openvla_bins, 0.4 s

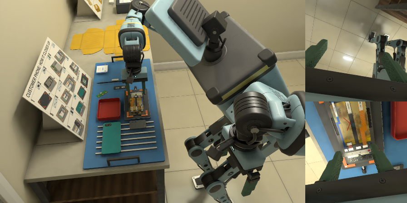R -75 -46 1213, 4 73 68, -100 9 -4, 57. L 210 178 673, 4 73 68, -27 -65 72, 110. Base. Camera 1662, -4 -73 -68

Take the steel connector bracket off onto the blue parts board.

128 116 137 128 128 128 105 128 128 128 128 128 128 255 128 128 128
